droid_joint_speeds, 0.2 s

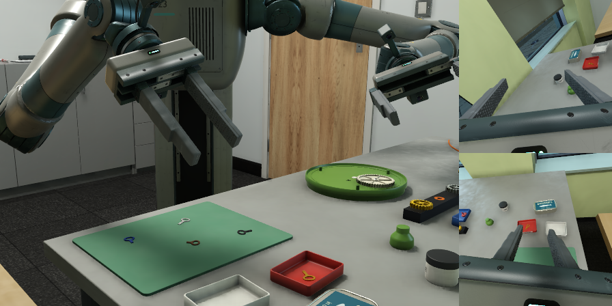R joints 55 9 -43 97 -138 77 25, 735 95 161, 52 58 -63, 60 -77 -22, 56. L joints -32 78 15 137 -9 -39 -118, 578 444 196, 98 -6 -18, -12 -92 -37, 128. Torso joints 572. Camera 1334 122 293, -97 -1 -23, -1 100 0

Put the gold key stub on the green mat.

[0.22, -0.54, -0.34, -0.61, -0.54, 0.35, 0.50, 0.69, 0.00, 0.00, 0.00, 0.00, 0.00, 0.00, 0.00, 0.00, 0.000]
